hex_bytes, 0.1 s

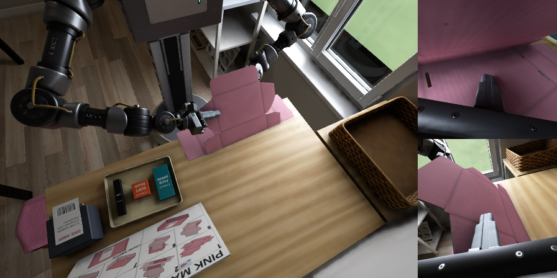R 53 591 392, 86 31 40, 42 0 -91, 0. L 182 703 450, -18 40 -90, -98 0 20, 0. Base. Camera 720, 4 90 44, 100 -4 0

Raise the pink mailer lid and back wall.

85C90A7E07FC8907F2FF8800800800800800800FFE800800800
